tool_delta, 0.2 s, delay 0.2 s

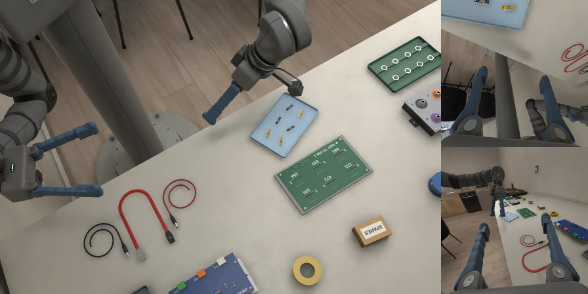R -300 629 305, 97 7 22, 22 -4 -97, 124. L -48 721 487, -47 88 5, -53 -24 -81, 124. Camera 811, -8 89 45, 100 9 0

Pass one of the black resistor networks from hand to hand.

R500500500 L515461478524499497500
